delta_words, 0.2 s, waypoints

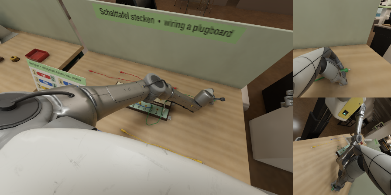R 501 346 173, 0 98 20, -100 0 0, 12, tips 16 31 122, 18 71 124, 7 47 80, -11 44 72. L 472 691 390, 55 82 -14, -24 0 -97, 1, tips 18 -38 123, 19 -62 125, 7 -47 80, -11 -43 71. Base. Head 19 59. Camera 1497, 0 86 51, 100 0 0

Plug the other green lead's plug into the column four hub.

R down 1 near 1 tipaway 1 open 1t500500500i500500499m500500499r500499499 L right 1 close 1t501488495i503512493m500500497r500500497 B500499500 E498500
